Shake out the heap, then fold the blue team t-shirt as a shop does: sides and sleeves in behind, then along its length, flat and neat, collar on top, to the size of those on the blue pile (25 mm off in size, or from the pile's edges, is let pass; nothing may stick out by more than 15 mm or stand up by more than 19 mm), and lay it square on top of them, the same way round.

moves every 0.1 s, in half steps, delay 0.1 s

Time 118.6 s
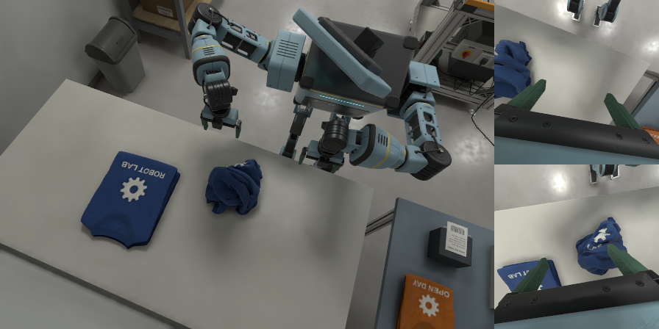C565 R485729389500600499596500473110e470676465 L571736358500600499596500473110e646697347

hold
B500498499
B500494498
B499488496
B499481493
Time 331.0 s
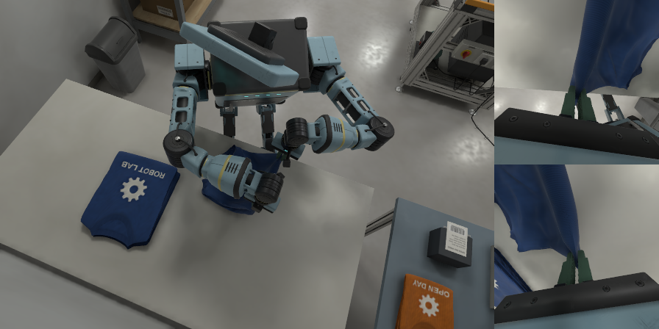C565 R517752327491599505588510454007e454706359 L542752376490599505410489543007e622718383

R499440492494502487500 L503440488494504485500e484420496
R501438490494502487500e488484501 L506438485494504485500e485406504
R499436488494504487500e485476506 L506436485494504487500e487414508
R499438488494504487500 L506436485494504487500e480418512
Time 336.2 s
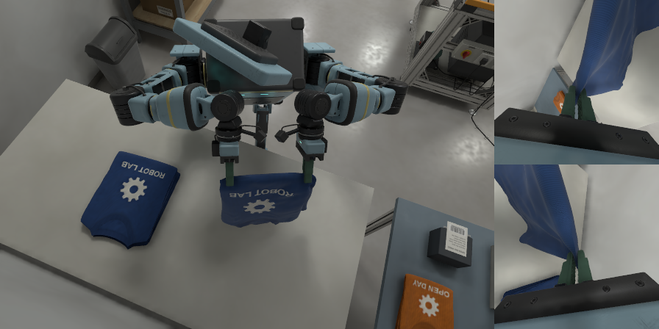C565 R491690324502574433502433426007e422676378 L546690326504575434495567574007e613675391

L496498501 B486469447
B485468443
B485468443
B486470446
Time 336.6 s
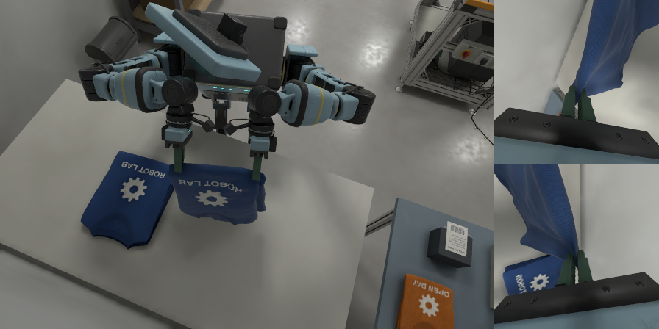C565 R453690335492574433490433426007e396676398 L508690328493575434507567574007e586675382

B488473453
B490478462
B493485473
B496492486
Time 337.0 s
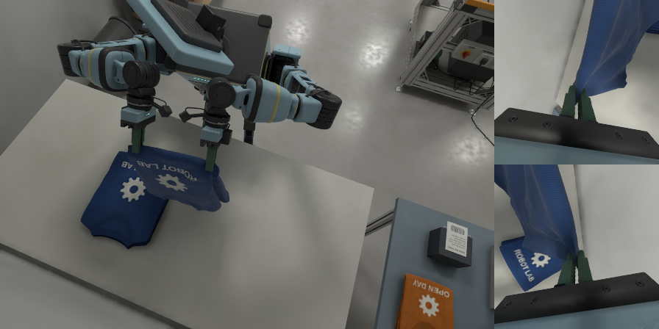C565 R425690349483574435480433429006e375676421 L478690335485575435517567572007e561675377

hold
hold
hold
hold
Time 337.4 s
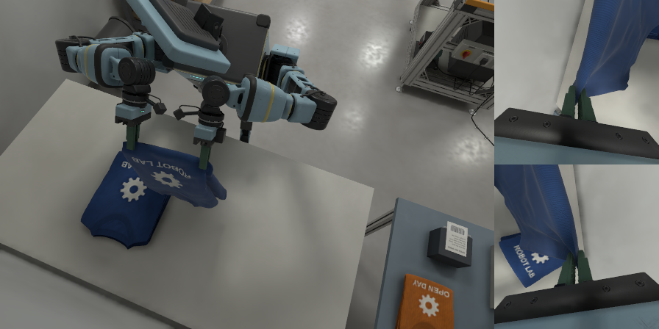C565 R423690350482574435480433429006e372676425 L476690336483575435518567572007e557675377

hold
hold
hold
hold
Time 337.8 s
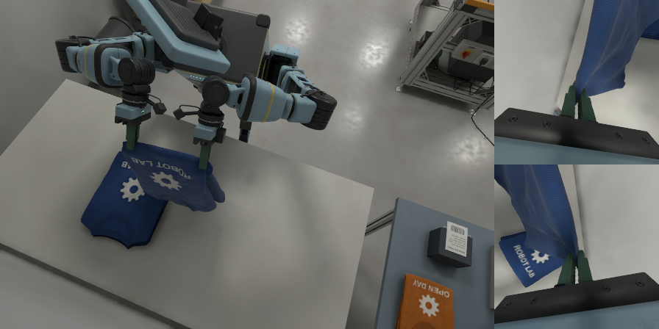C565 R423690350482574435479433429006e372676425 L476690336483575435518567572007e557675376

hold
hold
hold
hold
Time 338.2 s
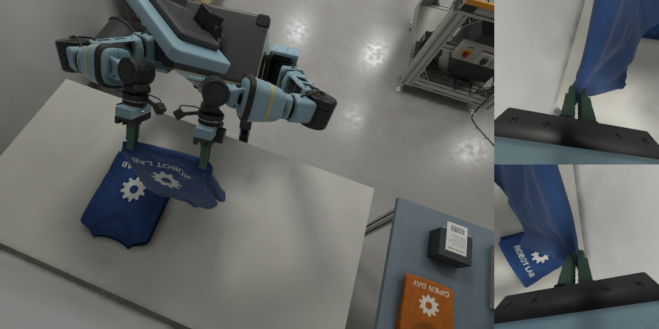C565 R423690350482574435479433429006e372676425 L476690336483575435518567572007e557675376

hold
hold
hold
hold
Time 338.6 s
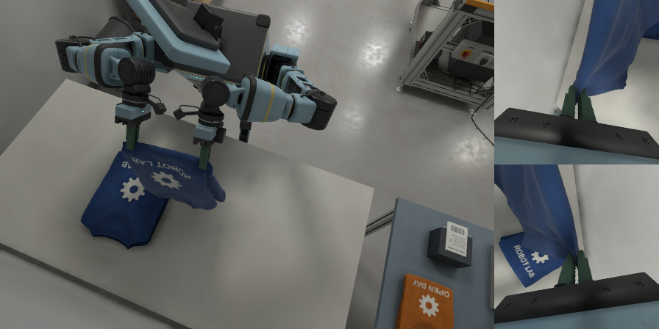C565 R423690350482574435479433429006e372676425 L476690336483575435518567572007e557675376

hold
hold
hold
hold
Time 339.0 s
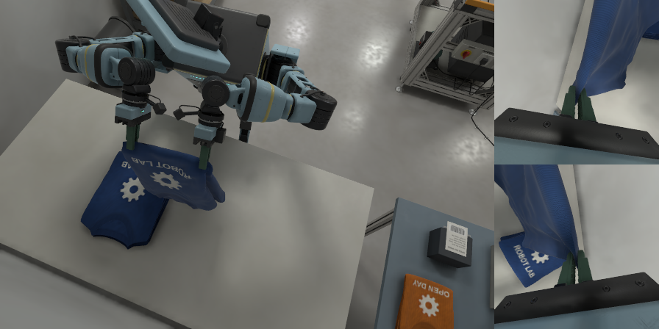C565 R423690350482574435479433429006e372676425 L476690336483575435518567572007e557675376

hold
hold
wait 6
B500498499
B500493498
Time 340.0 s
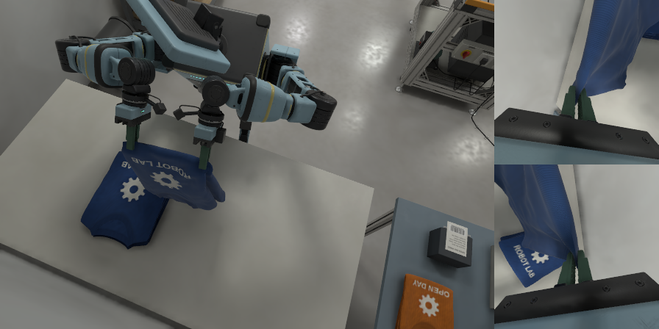C565 R422690350482574435479433429006e372676425 L476690336483575435518567572007e557675376

B501486497
B501480495
B501475494
B501471493
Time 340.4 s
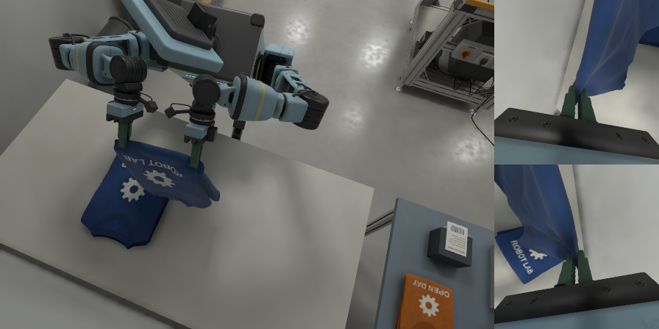C565 R415690353481574436479433429006e366676427 L468690337482575436519567572007e551675377

B501468492
B501466491
B502465491
B502465491
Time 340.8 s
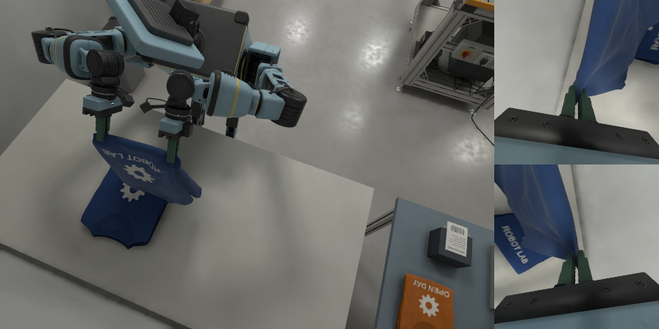C565 R398690358480574436477433430006e352676433 L450690341481575436521567572007e535675378

B501466491
B501468492
B501472493
B501477494
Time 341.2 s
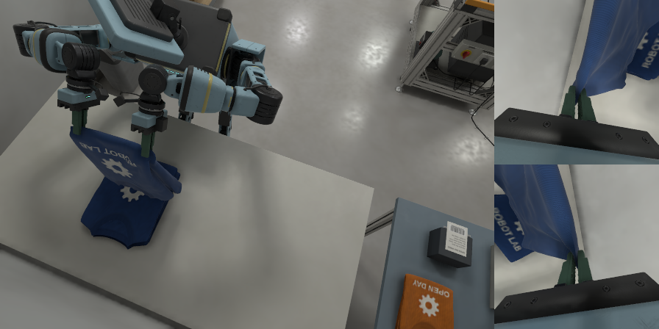C565 R380690363478574437475433430006e336676440 L432690345479575437523567571007e518675380

B501482495
B501487496
B500493498
hold
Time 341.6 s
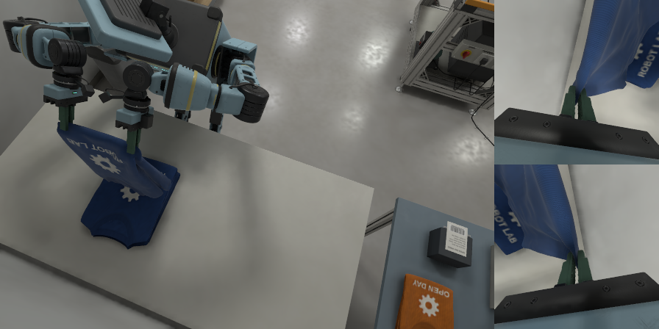C565 R371690366477574437474433431006e327676444 L423690347479575437524567571007e508675382

hold
hold
hold
hold
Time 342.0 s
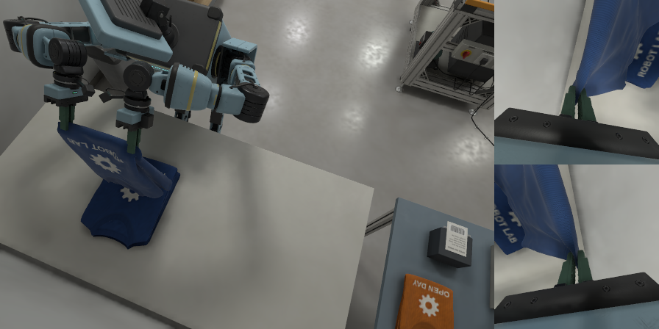C565 R372690366477574437474433430006e327676444 L424690347479575437524567571007e508675382

hold
hold
hold
hold
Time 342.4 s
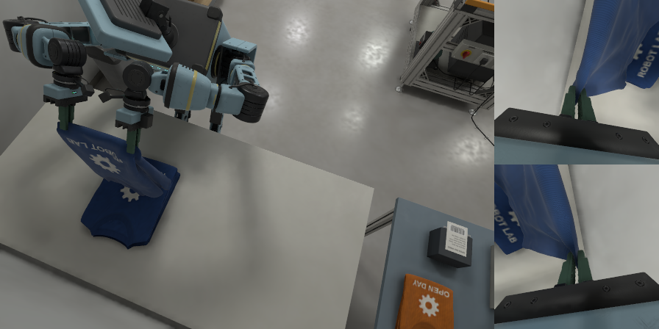C565 R372690366477574437474433431006e327676444 L424690347479575437524567571007e508675382

hold
hold
hold
hold
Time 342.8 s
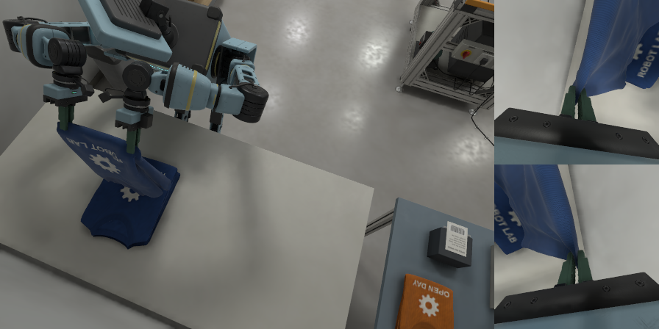C565 R372690366477574437474433431006e327676444 L423690347479575437524567571007e508675382

hold
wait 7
R499500496 L499500496
R491500475496500501500 L491500475496500501500
R484502452494500503500 L484502452492500503500
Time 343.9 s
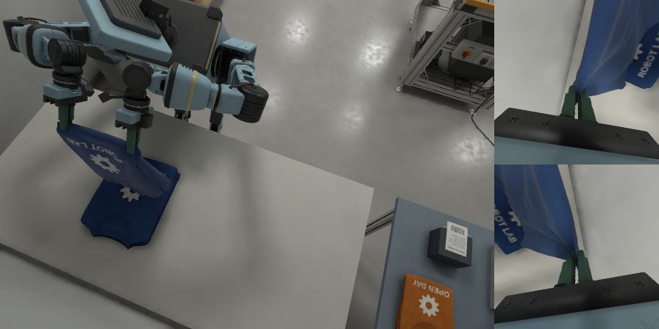C565 R372690366477574437474433431006e327676444 L423690347478574437524567571007e507675382

R481504439492500503500 L479504439492500503500
R480502437490500503500 L479502439492500503500
R479500439490500503500 L479502441490500503500
R479500441492500503500 L479500441490502503500
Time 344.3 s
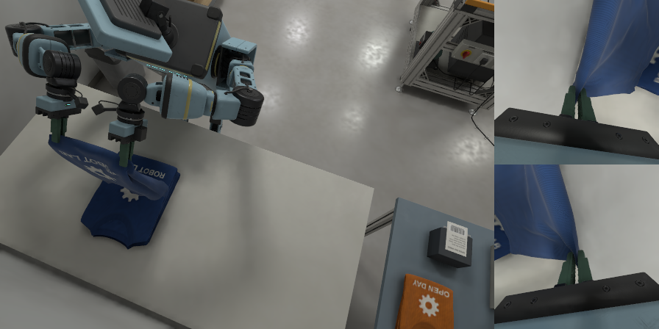C565 R368690354475570433476429434006e328678441 L419690335477571433522571567007e504677380

R481502439492500503500 L479500441490502503500
R481500439489500505500 L479502439489500505500
R481500439489500505500 L479502441489500505500
R481502441490500503500 L479502443490500503500
